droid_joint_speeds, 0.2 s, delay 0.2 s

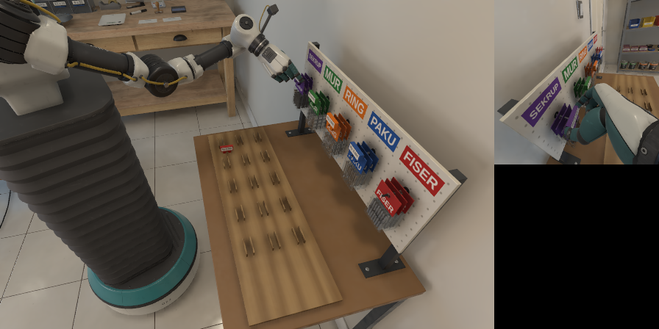R joints 49 -10 50 -61 -78 129, 688 -273 293, 68 -22 -70, -28 -96 4, 30, tips 16 15 124, 14 74 125, 6 45 63, -10 43 56, -22 42 51. Torso joints 450. Base. Camera 97 -874 716, 38 59 -71, 83 -55 -1

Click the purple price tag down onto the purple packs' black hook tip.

[-0.02, 0.01, -0.05, -0.01, 0.04, 0.05, 0.85, 0.003, 0.054, -0.023, 0.009, -0.043, -0.020, 0.000, 0.000, 0.000, 0.000, 0.000, 0.000, 0.000, 0.000, 0.000, 0.000, 0.000, 0.000, 0.00]
